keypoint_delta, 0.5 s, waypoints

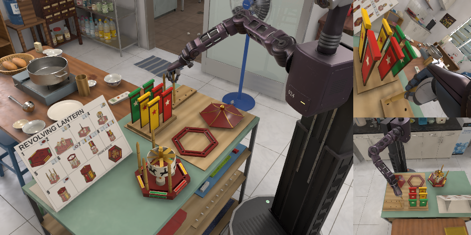R -20 865 1402, 0 100 0, -99 0 11, 4, tips 13 30 105, 19 43 105, 5 50 106, -8 35 51, -18 33 47. Base. Camera 1049, 0 62 78, 100 0 0

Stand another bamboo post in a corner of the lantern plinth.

R540460391496500501504500495t500505498i500499500m500496498r500500500l500501499 B500500500
